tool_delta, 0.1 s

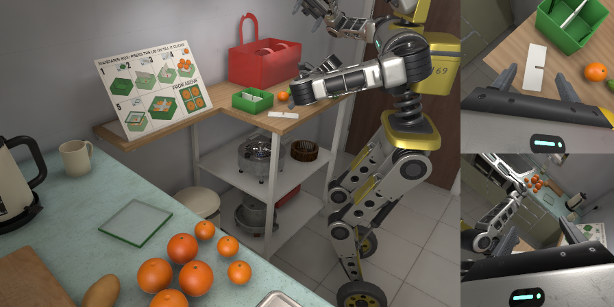R 269 216 1290, -42 45 -79, -78 -63 5, 85. L 251 529 1288, -62 77 14, 21 0 98, 78. Base. Camera 632, 0 51 86, 100 0 0

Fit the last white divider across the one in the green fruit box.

R500500500 L496500501501500499500 B500500500
